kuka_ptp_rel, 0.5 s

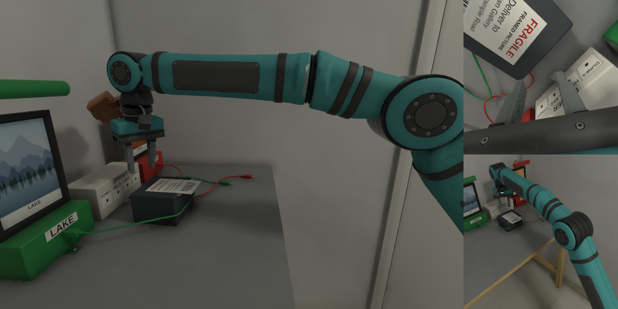R joints -14 33 53 -4 88 32, 972 205 118, 12 -4 -99, 32 95 0, 42. Camera 506 595 308, 45 -85 -28, -89 -46 -2

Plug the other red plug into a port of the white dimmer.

PTP_REL {A1 0.29, A2 -4.19, A3 6.84, A4 -4.82, A5 -2.94, A6 20.62}
